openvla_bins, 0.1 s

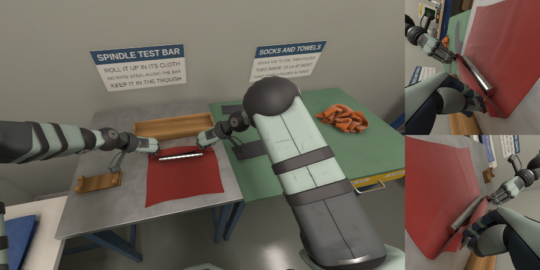R 10 45 698, -9 35 93, -97 17 -16, 0, tips 13 35 103, 17 46 105, 3 45 105, -10 41 102. L -193 69 682, -6 33 94, -99 13 -10, 0, tips 12 -35 106, 18 -45 106, 3 -42 105, -11 -38 102. Base. Camera 1461, 0 -67 -74

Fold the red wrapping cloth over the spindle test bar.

129 132 126 132 127 127 0 128 128 128 128 128 128 128 128 128 128 128 128 129 131 127 131 128 129 0 128 128 128 128 128 128 128 128 128 128 128 128 128 128 128
